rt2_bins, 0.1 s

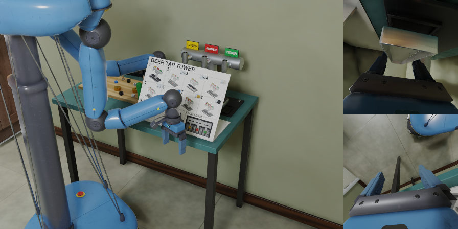R 290 -401 27, 1 -1 -100, 0 100 -1, 94. L 626 -115 67, 25 -73 -63, 95 32 0, 67. Base. Camera -593 -1433 969, 56 66 -50, 76 -65 -1

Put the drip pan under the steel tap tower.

0 128 128 128 128 128 128 0 130 127 124 128 127 129 99 128 128 128
